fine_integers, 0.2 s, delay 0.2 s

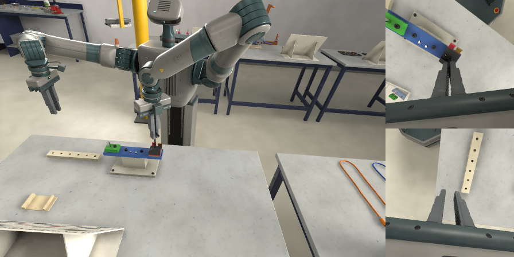R 450 -382 208, 0 0 -100, 97 26 0, 21. L 439 96 195, 0 0 -100, -82 57 0, 5. Base. Camera 1036 412 724, -78 -20 -59, -30 95 6
45046,-38187,20768,-19140,-24905,-24,2051,43881,9627,19482,14572,-27827,45,538,0,0,0

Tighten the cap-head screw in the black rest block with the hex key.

45062,-38186,20764,-19139,-24905,-29,2051,43877,9638,18970,14571,-27832,39,0,3,-12,-4
